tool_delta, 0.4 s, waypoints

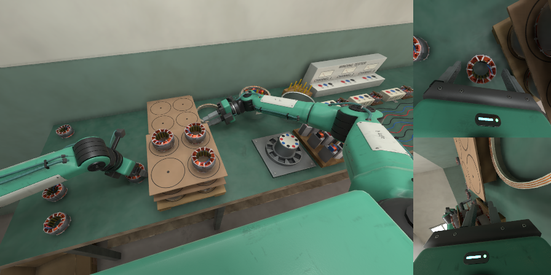R 2 537 544, -90 37 -24, 36 93 9, 28. L -275 562 313, 13 94 31, 93 0 -38, 98. Base. Head -16 50. Camera 613, 0 77 64, 100 0 0

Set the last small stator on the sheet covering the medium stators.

R500500500500500500500 L490499527500500500500 B500500500
